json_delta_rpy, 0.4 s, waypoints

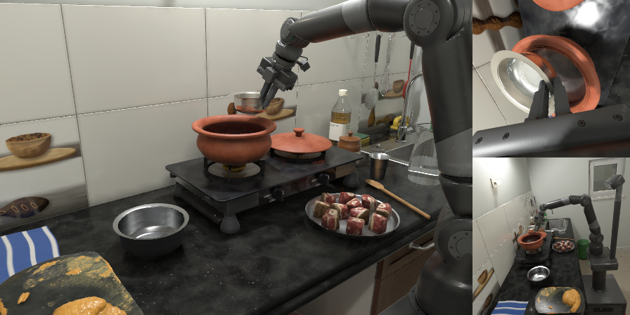R 665 20 329, 44 11 -89, -87 -18 -46, 11. Camera -208 766 551, 76 -56 -33, -59 -81 0

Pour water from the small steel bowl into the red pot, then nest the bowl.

{"arm": {"position": {"x": 2.4, "y": -3.9, "z": -0.4}, "rotation": {"roll": 0.0, "pitch": -0.4, "yaw": 0.0}, "grip": 0.00}}
